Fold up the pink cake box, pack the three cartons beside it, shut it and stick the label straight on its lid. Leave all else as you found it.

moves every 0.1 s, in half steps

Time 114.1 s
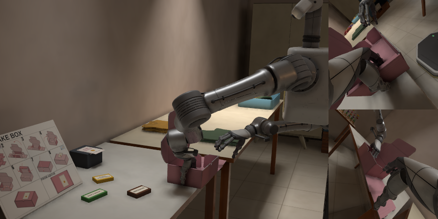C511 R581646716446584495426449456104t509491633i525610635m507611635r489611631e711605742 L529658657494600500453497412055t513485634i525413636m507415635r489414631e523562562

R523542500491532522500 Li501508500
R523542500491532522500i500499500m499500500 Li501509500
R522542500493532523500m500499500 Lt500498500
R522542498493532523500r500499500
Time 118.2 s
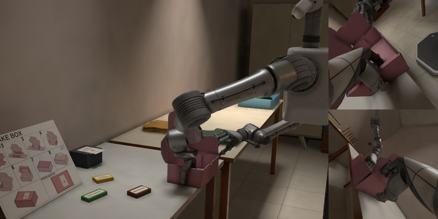C511 R567640709430567474455431444059t512513634i525588635m506589635r489590631e690598764 L529658657494600500452497412053t513485634i525417635m507415635r489414631e523562562

R488494487506484496500t500499500i500501500m500500499 Li499509500
R496498494m500502501 Li500508500
Ri501507501m500503501
Ri501507500 Li500508500
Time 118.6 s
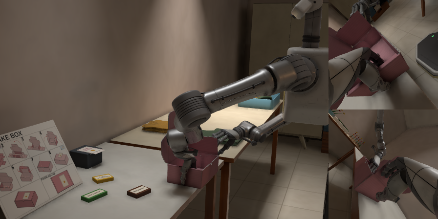C511 R566640708433569471457433439058t512513634i524585635m507589636r489590631e685594770 L529658657494600500452497412052t513484634i525417635m507415635r489414631e523562562

Li499507500
Ri501507500
R492498493500492494500i502507501 Li499506500
R483498487501480485500i502508501
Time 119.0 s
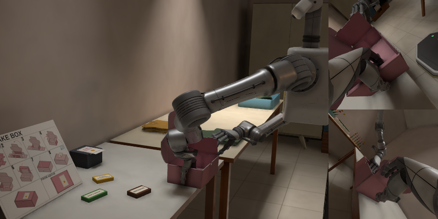C511 R566640708435570470458434438059t512513634i524587635m507589636r489590631e682592772 L529658657494600500452497412052t513484634i524417635m507415635r489414631e523562562

R475498486503472480500 Li500505500
R472500485505470476500i502509500 Lt501494499
R470502484510472474500
R468504482515474472500i501508500 Li500504500
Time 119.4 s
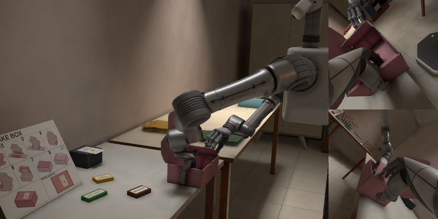C511 R562640705454580461461443428062t512512634i526591636m507589636r489589631e657575785 L529658657494600499452497412052t513484634i525416635m507415635r489414631e523562562

R468508482520480471500t500503500i499499500m500499500r500499500
R471514480524486471500t501509499i499491499m500497499 Lt501495500i500504501
R475520482525490473500t501519498i498485499m500494499r500497500
R477526481526496478500t502531493i499480497m500490498
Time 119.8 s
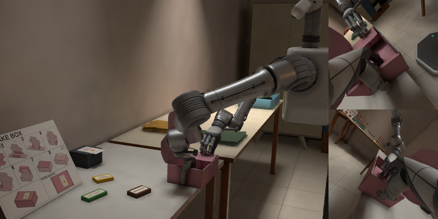C511 R557643702476592470461462416048t514522633i525585635m507586635r489588631e631559786 L529658657494600499452497412052t513483634i525415635m507415635r489414631e523562562

R484528481526498482500t501521495i499486498m500492499r500493500 Li500504501
R489530485527500485500t498486502i500503501m500501501r500497500 Lt501496500
R491530484526500488500t497482504i500506503m500502502r500496500
R494530487523500491500t497482503i501505502 Lt501496500i500503501
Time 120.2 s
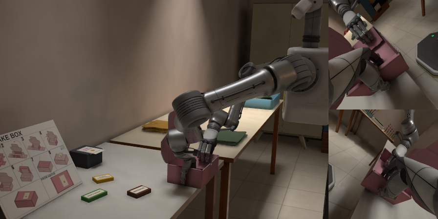C511 R555650700487598488458483411042t514524633i525582635m507582635r489583631e617555782 L529658657494600500452497412052t513483634i525416635m507415635r489414631e523562562

R500522494521500495500t500504500i500497500r500497500
R506520496520500497500t501511499i500495499m500498500r500495500 Li500503501
R505514498516500497500t501511499 Lt500497500
R505506498509500499500t500506499i500496499m500498499r500496500
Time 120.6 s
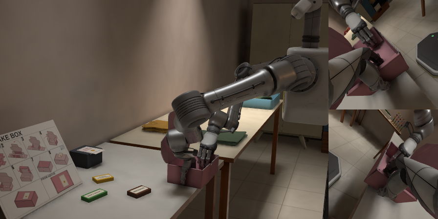C511 R555654699489599502457497410036t515528633i525580635m507580635r489578631e612555779 L529658657494600500452497412052t513483634i525415635m507415635r489414631e523562561

R506500500504500501500t500504499i500496499m500498499r500497500
R508498501504500501500m500498500 Lt500498499i500502501
R508498501t500504499i500496500m500498500
R506498502504500501500t500504500i500495500m500498500
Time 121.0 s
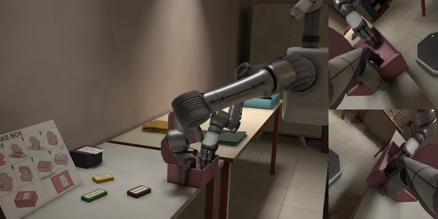C511 R556654700489599504457499410030t516532633i525578635m507578635r489576631e613555780 L529658657494600500452497412052t513483634i525415636m507415635r489414631e523562561

R506498502t500505499i500494499m500497499r500498500
R504496500t500506499i499493499m500497500 Lt500498500
R504494501t500506499i499493499m500496500
Rt500507499i499493499r500498499 Lt500499500i500501500
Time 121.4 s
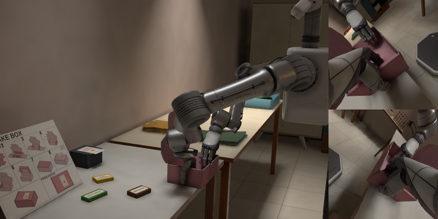C511 R557653700488599506457500410024t516536632i524576635m507576635r489574631e614555780 L529658657494600500452497412052t513483634i525415636m507415635r489414631e523562561

R501494503t500508498i500491498m500495499
R501494503t500510497i500490498m500494498
R501494503t500511497i499489498r500499500 Li500501501
R501492503501500503500t500512496m500494498
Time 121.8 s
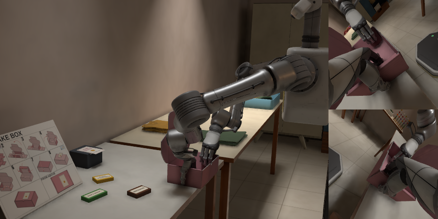C511 R557653700488599506457500410021t517538633i525574635m507574635r489573631e614554781 L529658657494600499452497412053t513483634i525415635m507415635r489414631e523562561

Rt500513495i499488497m500493498r500498500
R501496503500500500500t500514495i499486496 Li500501502m499500500
R501504503t500515495i499485496m499492498r500497500
R501512503t500516494 Lt500500501
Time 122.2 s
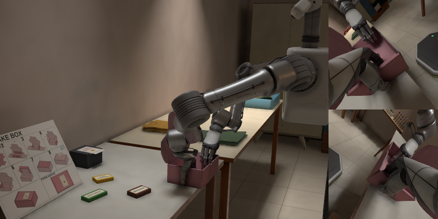C511 R557653700487599506458500409019t517539633i525574635m507574635r489572631e614555781 L529658657494600500452497412053t513483634i525415635m506414635r489414631e523562561

R501516503t500517494i499485496
Rt501518493i499485496r500497499
Rt501520493i499484496m500492498 Li501500501m501500500
Rt501521492
Rt501522491i498483495 Lt500500499
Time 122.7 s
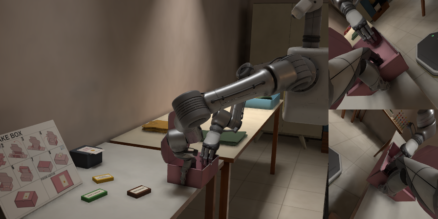C511 R557653700487599505458499409019t517538633i525573635m506573635r489571631e615555781 L529658657494600500452497412053t513484635i525415636m507414635r489414631e523562562

R502510505496500500500t501523491
R502500507487500506500t501524490i498482495m500491498
R501494509479500509500t501525489i498482494m500491497 Li501499500
R501492509474500512500t501525489i498480494m500489496r500496499
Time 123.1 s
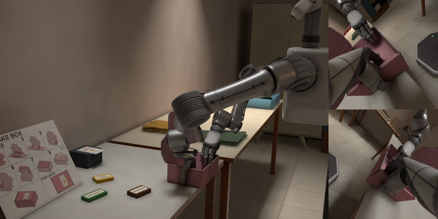C511 R558653701483599497458490410016t517540632i525571635m507572635r489571631e621558783 L528658657494600500452497412053t513484634i525415636m507414635r489414631e523562561

R500490504477500510500t501526489i498481494r500496499
R502490501486500508500t501525489m499491497r500496499
Rt501526487i499484494m499492497r500496499
R498494495500500500500t501526487i499486495m500493498r500498500 Li500498502
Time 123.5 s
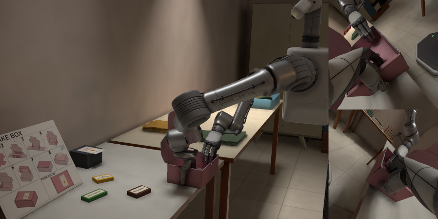C511 R558652702478597486459478412005t518544631i524564634m506566633r489568630e628563784 L528658657494600499452497412054t513485634i525415635m507415635r489414631e523562561

R496496494508500495500t501528486i498485494m500493498r500498500 Lm499499500
R497498490521500491500t501529485i498484494m500492498r500498500 Lt500499501
R495502490526500488500t501531483i498483493m500492497r500497499 Li500497502
R495508490523500490500t502533483i498482493m500491497 Li500497501
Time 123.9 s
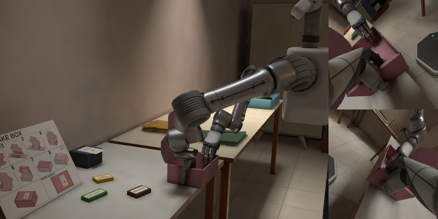C511 R557652702483599498458491410004t518544632i525563634m507564634r489566630e620558783 L529658657494600499452497412054t513485634i525416636m506414635r489414631e523562562

R497510492516500491500t502533482 Li500496501
R498512495508500495500t502534482i498484494m499493498r500499500 Lt500499500
R500512496505500498500t501534481 Li501496501
Rt504534482i497482492m499492497r500498500 Lt500499499
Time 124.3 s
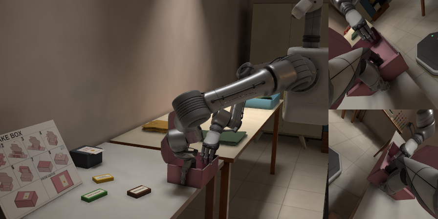C511 R557653701486599505458499409004t518544632i525563634m506563634r489565630e615555781 L529658657494600499452497412054t513484635i524415635m506414635r489414631e523562562

Rt504533482
Rt504534482r500498500
Rt504534482r500498500
Rt504534482 L497510492i501495501
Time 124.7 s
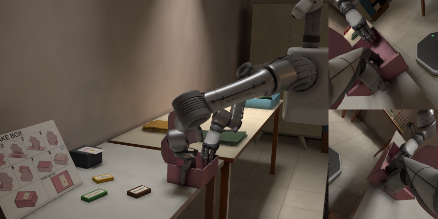C511 R557653701486599506458499409004t517543632i524562634m506563633r489564630e615555781 L529658657494600499452497412053t513484634i524415635m506414635r489414631e523562562

Rt504534482r500497499 L493480495
Rt504534482 L487444499496498505500t500501500i501496500m501500500e489458494
Rt504534482r500497499 L480412501500496504500i500500499
Rt504534482 L485406507502496501500t500502500i500502499m500499500r500499500
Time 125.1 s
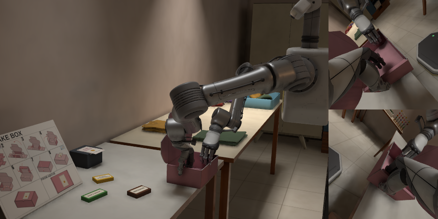C511 R557653701486599505458499409004t518543632i524562634m506563633r489564630e615555781 L525645657492600498454495411056t513484634i525411636m507414635r489414631e522554560

Rt504534482 L492418521503494499500
Rt504534482 L504438544504492500500r500498500
Rt504534482 L522464571506492500500m500499500r500499500
Rt504534482 L532478589506494500500t500501500r500499500
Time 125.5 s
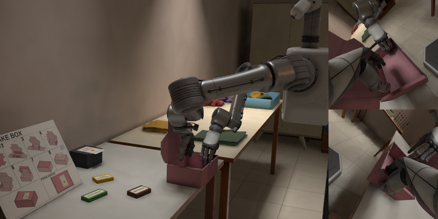C511 R557653701486599506458499409004t518543632i524562634m506563633r489563630e615555781 L527633669493600501459498409057t513485634i525412635m506413635r489412631e520550562

Rt504534482 L537486595504494500500
Rt504534482 L537490595504494500500t500501500i499499500m500499500r500499500
Rt504534482 L540496592504494500500t500501500
Rt504534482 L537504583i500499500
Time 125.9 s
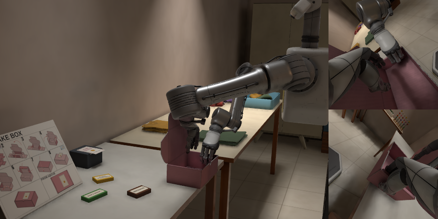C511 R557653701486599505458499409003t518543632i524562634m506563633r489564630e615555781 L535631689493600503463500407059t513486634i525412635m506412635r489411631e518559578

Rt504534482 L530516567504498501500
Rt504534482 L520520544
Rt504534482 L512514519
Rt504534482 L504506506
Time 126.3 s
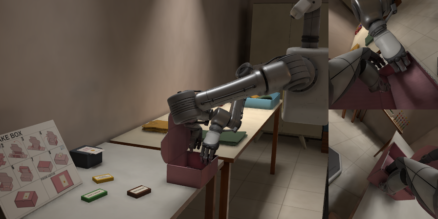C511 R557653701486599505458499409003t518543632i524562634m506563633r489564630e615555781 L539635698493600504463501407059t513487634i525411635m506412635r489411631e520565588

Rt504534482
Rt504534482
Rt504534482
Rt504534482
Rt504534482
Rt504534482
Rt504534482 L500498494
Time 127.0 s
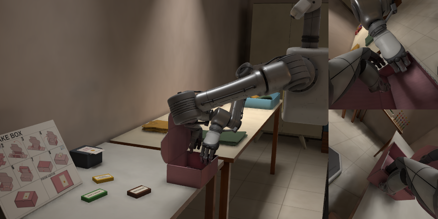C511 R557653701486599505458499409003t518543632i524562634m506563633r489564630e615555781 L539635698492600504463501407059t513487634i525411635m506412635r489411631e520566588

Rt504534482
Rt504534482
Rt504534482
Rt504534482
Rt504534482 L501502498
Rt504534482 L499514497
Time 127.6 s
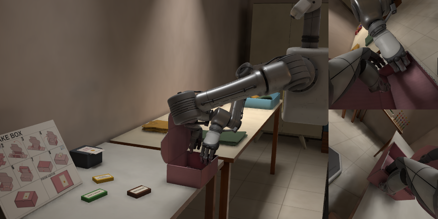C511 R557653701486599505458499409003t518543632i524562634m506563633r489564630e615555781 L539635697492600504463501407059t513487634i525411635m506412635r489411631e520565588

Rt504534482 L495526496
Rt504534482 L496528494
Rt504534482 L498526493
Rt504534482 L497534490
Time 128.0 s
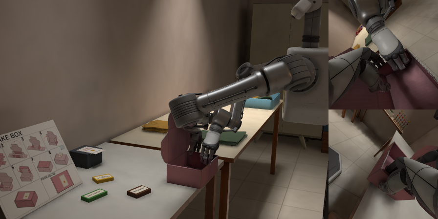C511 R557653701486599506458499409004t518543632i524563634m506563634r489564630e615555781 L538638697493600506463504407059t513487634i525412634m506412635r489411631e521568587

Rt504534482 L496540488
Rt504533482m500491496r500496499 L495538490495500502500
Rt503530485i498483493m500492497 L495538490i500500502
Rt502526488i498486494m500494497r500497499
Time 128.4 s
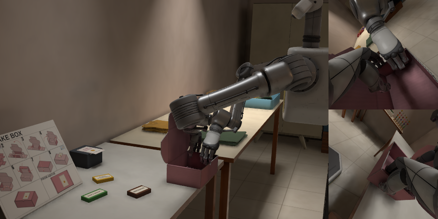C511 R557653701486599506458500409004t518544632i525563634m506563634r489564631e614555781 L538639697495599510462507408060t513487634i525410634m506412635r489411631e521569585

Rt502519492i498490496m500496498r500498499
Rt500507498i499496499m500498499r500499500 L497538492i500502502
Rt500499500i501500500m500500501r500501500 L497542492
Ri501501500m500501500 Li500503502
